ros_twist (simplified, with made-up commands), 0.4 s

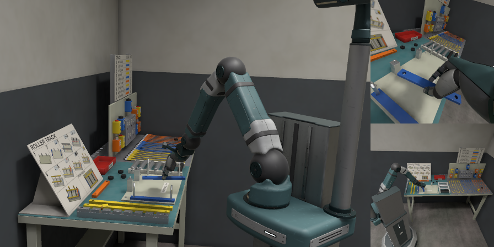R 58 -568 91, 35 -20 -92, -53 -85 -1, 8, tips 15 31 125, 15 64 126, 6 45 64. Base. Camera 932 738 628, -59 -79 -19, -81 59 4

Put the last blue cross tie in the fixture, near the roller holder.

twist: {linear: {x: -0.084, y: -0.125, z: 0.094}, angular: {x: -0.01, y: -0.02, z: -0.15}}
gripper: {position: 0.000}
thumb: {thumb_x: 0.000, thumb_y: 0.008, thumb_z: -0.002}
index: {index_x: 0.000, index_y: -0.007, index_z: -0.002}
middle: {middle_x: 0.000, middle_y: 0.000, middle_z: -0.004}
cmd_vel: {linear: {x: 0.000, y: 0.000}, angular: {z: 0.000}}
